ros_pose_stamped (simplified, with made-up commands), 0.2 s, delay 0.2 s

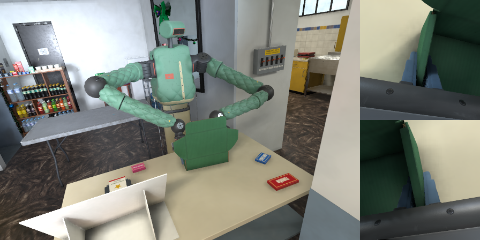R 740 -63 20, 46 2 -89, 4 -100 0, 14. L 731 173 35, 47 2 -88, 5 -100 0, 12. Base. Camera 1653 -168 676, -91 10 -39, 15 98 -10
right_pose: {position: {x: 0.7402, y: -0.0630, z: 0.0200}, orientation: {x: -0.972, y: -0.021, z: -0.234, w: 0.007}}
right_gripper: {position: 0.0139}
left_pose: {position: {x: 0.7313, y: 0.1730, z: 0.0347}, orientation: {x: -0.970, y: -0.022, z: -0.242, w: 0.006}}
left_gripper: {position: 0.0115}
base: {forward: 0.0000, left: 0.0000, turn_left: 0.000}

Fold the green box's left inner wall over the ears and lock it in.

right_pose: {position: {x: 0.7402, y: -0.0624, z: 0.0135}, orientation: {x: -0.970, y: -0.020, z: -0.243, w: 0.006}}
right_gripper: {position: 0.0137}
left_pose: {position: {x: 0.7324, y: 0.1738, z: 0.0342}, orientation: {x: -0.970, y: -0.022, z: -0.242, w: 0.006}}
left_gripper: {position: 0.0013}
base: {forward: 0.0001, left: 0.0001, turn_left: 0.000}
